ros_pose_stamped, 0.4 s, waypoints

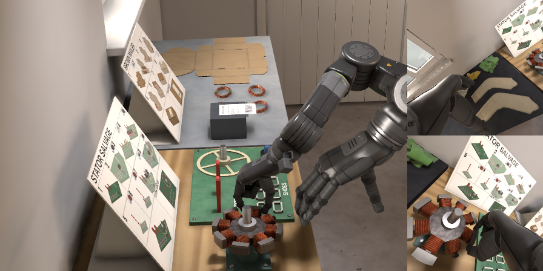R 634 -132 95, 0 0 -100, 96 -28 0, 20, tips 15 22 124, 15 72 125, 6 44 74, -10 40 66, -22 39 60. L 528 283 360, -1 0 -100, -100 0 1, 96, tips 15 12 123, 21 -106 124, 4 -106 125, -13 -107 122, -28 -104 102. Base. Camera 723 1145 939, 1 -89 -45, -100 1 -5
right_pose: {position: {x: 0.6337, y: -0.1322, z: 0.0945}, orientation: {x: 0.799, y: 0.602, z: 0.001, w: 0.002}}
right_gripper: {position: 0.0203}
right_thumb: {thumb_x: 0.0152, thumb_y: 0.0223, thumb_z: 0.1243}
right_index: {index_x: 0.0152, index_y: 0.0716, index_z: 0.1255}
right_middle: {middle_x: 0.0062, middle_y: 0.0437, middle_z: 0.0741}
right_ring: {ring_x: -0.0100, ring_y: 0.0399, ring_z: 0.0661}
right_little: {little_x: -0.0216, little_y: 0.0388, little_z: 0.0599}
left_pose: {position: {x: 0.5276, y: 0.2829, z: 0.3599}, orientation: {x: 0.707, y: -0.707, z: -0.002, w: 0.002}}
left_gripper: {position: 0.0960}
left_thumb: {thumb_x: 0.0151, thumb_y: 0.0120, thumb_z: 0.1231}
left_index: {index_x: 0.0211, index_y: -0.1057, index_z: 0.1242}
left_middle: {middle_x: 0.0040, middle_y: -0.1062, middle_z: 0.1253}
left_ring: {ring_x: -0.0125, ring_y: -0.1069, ring_z: 0.1215}
left_little: {little_x: -0.0281, little_y: -0.1044, little_z: 0.1022}
base: {forward: 0.0000, left: 0.0000, turn_left: 0.000}

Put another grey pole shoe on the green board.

right_pose: {position: {x: 0.6338, y: -0.1323, z: 0.0934}, orientation: {x: 0.799, y: 0.601, z: 0.000, w: -0.001}}
right_gripper: {position: 0.0032}
right_thumb: {thumb_x: 0.0161, thumb_y: 0.0372, thumb_z: 0.1208}
right_index: {index_x: 0.0171, index_y: 0.0560, index_z: 0.1216}
right_middle: {middle_x: 0.0062, middle_y: 0.0437, middle_z: 0.0711}
right_ring: {ring_x: -0.0100, ring_y: 0.0399, ring_z: 0.0631}
right_little: {little_x: -0.0206, little_y: 0.0388, little_z: 0.0569}
left_pose: {position: {x: 0.5274, y: 0.2827, z: 0.3600}, orientation: {x: 0.707, y: -0.707, z: -0.001, w: 0.000}}
base: {forward: 0.0002, left: 0.0000, turn_left: 0.000}
